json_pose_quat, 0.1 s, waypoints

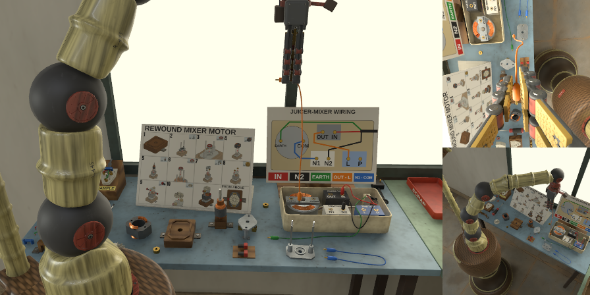R 602 -107 541, 0 0 -100, -83 -56 0, 10. Base. Camera -227 -553 792, 70 57 -44, 63 -78 -2
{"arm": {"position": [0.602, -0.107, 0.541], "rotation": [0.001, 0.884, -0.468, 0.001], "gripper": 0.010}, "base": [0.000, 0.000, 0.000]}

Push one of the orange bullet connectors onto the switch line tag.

{"arm": {"position": [0.638, -0.176, 0.540], "rotation": [0.004, 0.917, -0.399, 0.003], "gripper": 0.000}, "base": [0.000, 0.001, 0.000]}
